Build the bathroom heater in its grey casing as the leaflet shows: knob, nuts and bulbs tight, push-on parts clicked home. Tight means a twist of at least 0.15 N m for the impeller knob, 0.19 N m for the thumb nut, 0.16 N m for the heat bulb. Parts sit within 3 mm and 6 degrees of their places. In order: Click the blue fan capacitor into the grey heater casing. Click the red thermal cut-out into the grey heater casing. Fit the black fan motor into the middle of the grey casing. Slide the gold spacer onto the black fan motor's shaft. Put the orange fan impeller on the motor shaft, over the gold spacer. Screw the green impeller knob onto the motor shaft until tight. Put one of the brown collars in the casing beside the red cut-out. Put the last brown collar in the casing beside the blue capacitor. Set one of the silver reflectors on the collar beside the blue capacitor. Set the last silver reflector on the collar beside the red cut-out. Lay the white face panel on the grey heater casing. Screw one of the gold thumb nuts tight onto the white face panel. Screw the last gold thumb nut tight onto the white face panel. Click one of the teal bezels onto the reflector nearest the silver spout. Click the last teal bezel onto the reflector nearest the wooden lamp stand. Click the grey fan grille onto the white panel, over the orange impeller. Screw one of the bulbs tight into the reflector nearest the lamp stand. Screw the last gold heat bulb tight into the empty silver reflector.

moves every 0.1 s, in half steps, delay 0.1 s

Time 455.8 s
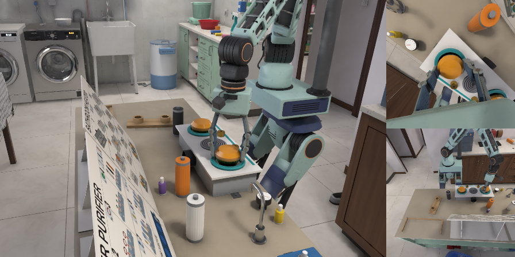C523 R529603454500600500407500537070e576485512

R502500501501606498500
R502500501500606497500
R502500501500606497500
R503500500498606499500e530518480
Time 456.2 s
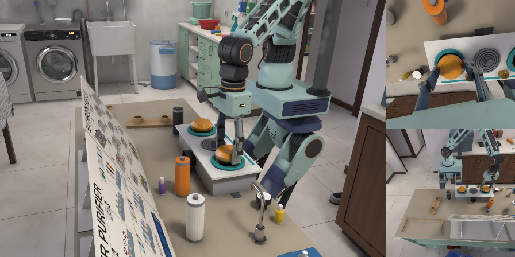C523 R529603455501600501463500593070e582488508

R503500500500606500500
R503500500500608500500
R503500500500606500500
R503500500500606500500e530524483
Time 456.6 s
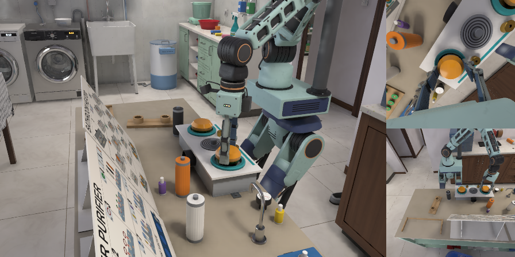C523 R529603455501600501543499590070e588492504

R503500500500606500500
R503500500500604500500
R504500498500604500500e529528482
R502500497500598500500
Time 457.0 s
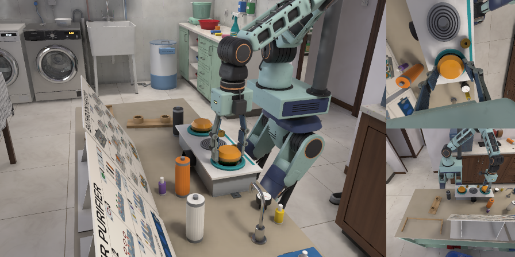C523 R529603455501600500595499532070e594497500

R502500497500562500500
R501500498500520500500
hold
hold
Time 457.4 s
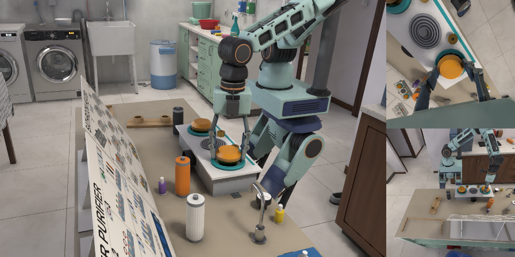C523 R529603455501600500600499494070e597501498

R501500498500500500510
hold
R501500498
hold
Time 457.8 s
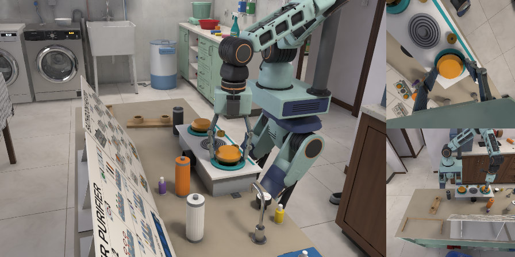C523 R529603455501600500600499494080e597501498

R499500502500474500500
R499500502500432500500
R499500502500404500500e480478513
R500500500500394500500
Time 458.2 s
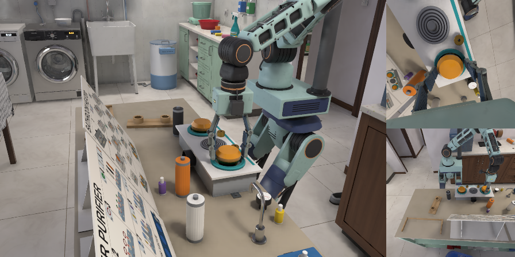C523 R529603455501600500596499527080e596499499

R500500500500392500500
R498498499500394500500
R500498500500394500500e475480516
R500500500500392500500
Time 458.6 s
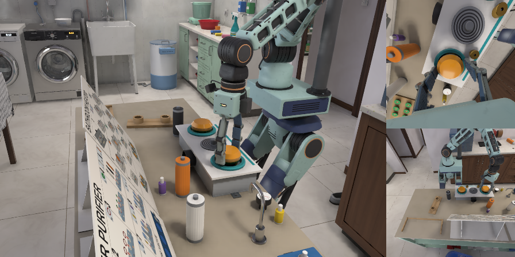C523 R529603455501600500546499589080e590493503

R500500500500394500500
R498498499498394499500
R500500500500394500500e475484516
R500500500500394500500
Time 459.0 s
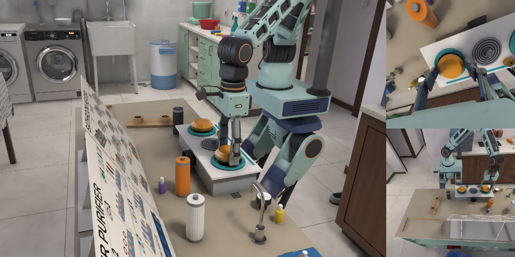C523 R529603455501600500466500594080e583489507

R500500500500396500500
R499500502498396499500
R502500501500394500500e476488515
R500500500500394500500
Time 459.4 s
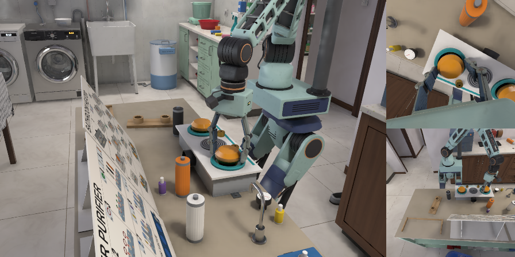C523 R529603455501600501405501531080e576485511

R500500500500394500500
R497500500500394500500
R500500500500394500500e478494513
R501500498498394499500
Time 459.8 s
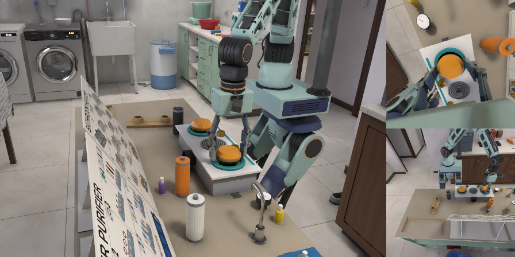C523 R529603455501600501408501461080e571484514

R500500500498394499500
R499500502500396500500
R502500501500420500500
R501500498500462500500
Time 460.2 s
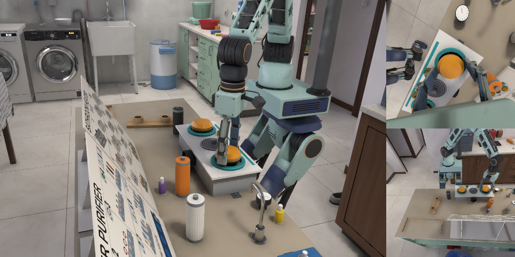C523 R529603455501600501463501407080e565483517

R500500500500490500486
hold
hold
hold
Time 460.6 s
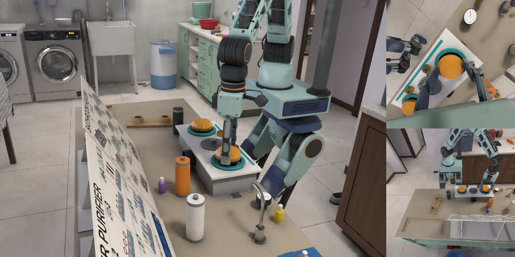C523 R529603455501600501472501404071e563483517

hold
R500500500500500500495
R500500500500526500500e514500495
R500500500500568500500
R500500500500596500500
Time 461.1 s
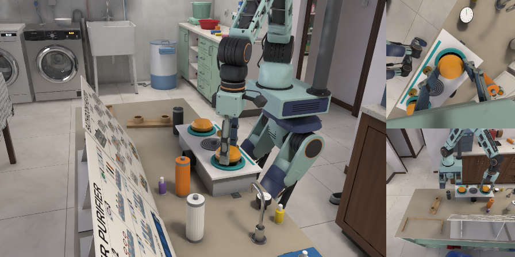C523 R529603455501600500458501409071e564483517

R500500500500604500500
R500500500500606500500e532506484
R500500500500606500500
R502500501502606501500
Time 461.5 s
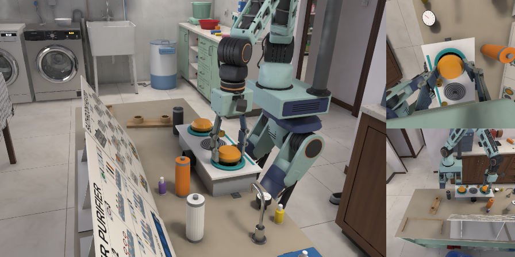C523 R529603455501600500406501467071e570484514

R502500501503606500500
R502500501501606498500e530510483
R502500501500606500500
R502498501500606500500
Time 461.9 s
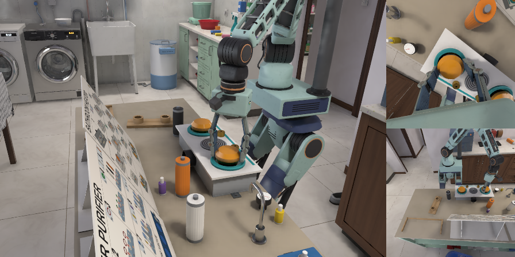C523 R529603455501600500411501546071e576486511

R502498501500606500500
R502498501500606500500e530516483
R502498501500606500500
R502498501500606500500
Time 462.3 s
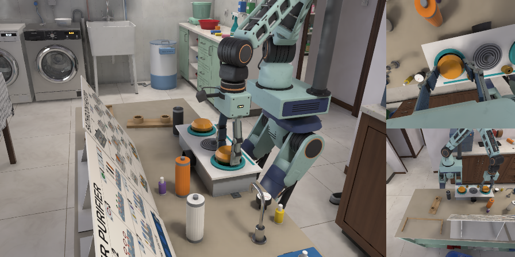C523 R529603455501600500483500599071e584489506

R503498500500606500500e530520483
R503498500500606500500
R503498500500606500500
R503498500500604500500e530524480
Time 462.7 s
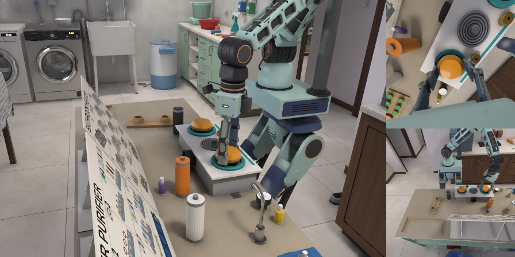C523 R529603455501600500560499580071e590494503

R503498500500604500500
R503498500500606500500
R503498500501606498500e526530482
R503498500501582498500
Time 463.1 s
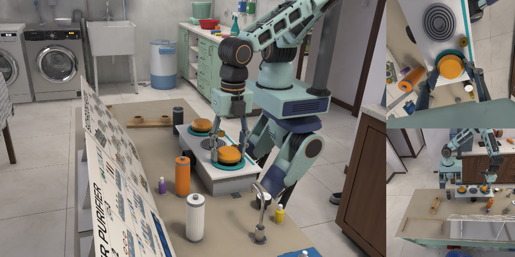C523 R529604455501600500598499522071e595498500

R503496500500538500500
R503496500500510500500
hold
hold
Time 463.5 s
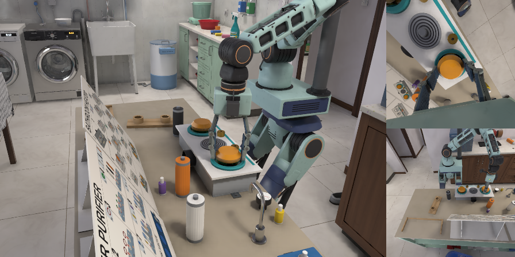C523 R529604455501600500600499494071e598501498

R503496500500498500510
R503496500500498500509
hold
hold
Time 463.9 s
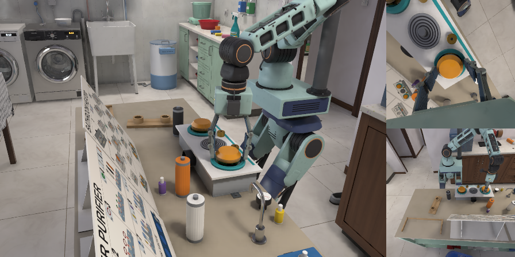C523 R529603455501600500600499494080e598501498

R497502500501476498500
R497502500500432500500
R497500500500402500500
R502498501500394500500e478476516
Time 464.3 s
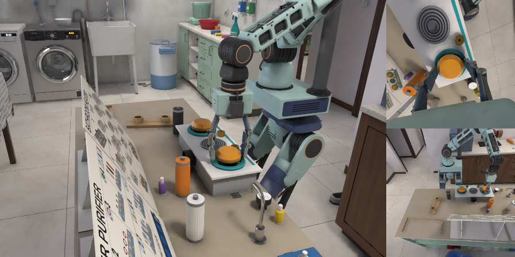C523 R529603455501600500596499528080e596499499

R500500500500394500500
R500500500500394500500
R497498500500394500500
R500500500500394500500e475480516
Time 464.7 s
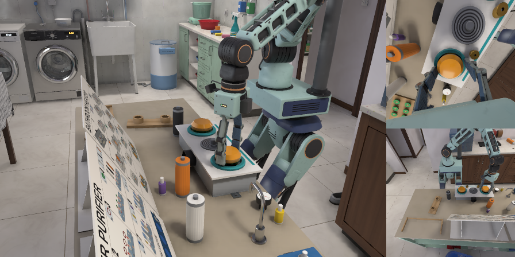C523 R529603455501600500546499589080e590493503

R501500498500394500500
R500500500500394500500
R499500502498396499500
R500500500500394500500e474486515
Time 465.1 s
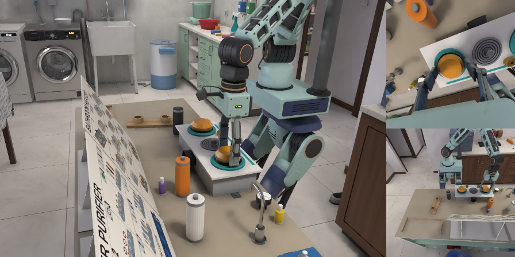C523 R529603455501600500467500594080e584489506

R500500500500394500500
R500500500500394500500
R500498500500394500500e474488515
R500500500500394500500
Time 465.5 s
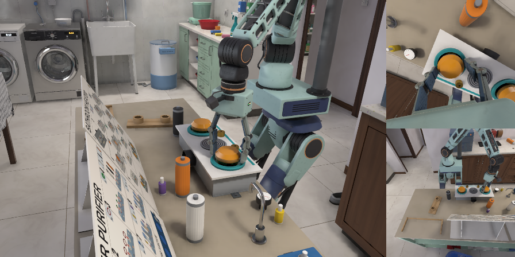C523 R529603455501600500408501540080e577486510

R500500500500396500500
R499500502500396500500e475494514
R500500500500394500500
R501500498500394500500
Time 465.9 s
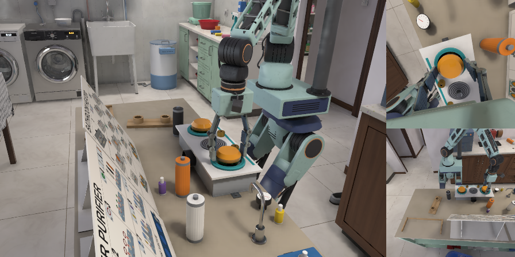C523 R529603455501600501412501452080e570484514

R500500500500392500500
R500500500500396500500e476496512
R500500500500420500500
R500500500500462500500
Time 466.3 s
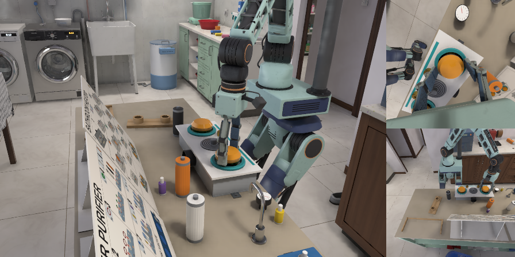C523 R529603455501600501463501407080e565483516

R499500502500490500486
hold
hold
hold
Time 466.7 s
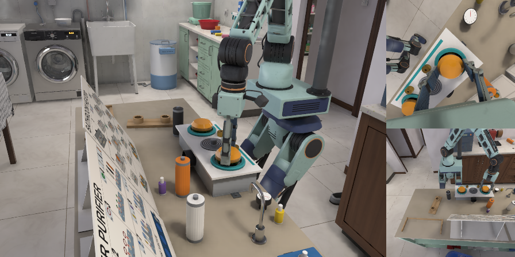C523 R529603455501600500472501404070e564483517

hold
hold
R500500500500526500500
R500500500500568500500
R500500500500596500500e525504486
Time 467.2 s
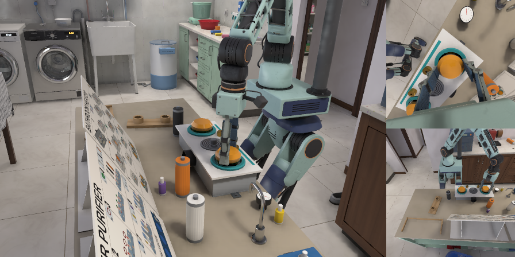C523 R529603455501600500458501409070e565483517

R500500500500606500500
R500500500500606500500
R500500500500606500500e529506484
R502500501500606500500
